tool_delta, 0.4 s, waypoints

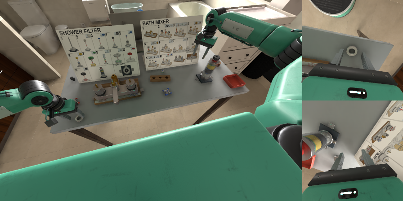R 326 414 629, 0 100 -1, -78 0 62, 58. L -396 492 210, 0 100 1, -97 0 -24, 58. Base. Camera 525, 0 85 53, 100 0 0

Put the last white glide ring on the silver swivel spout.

R435404559500499546500 L500499500 B500500500
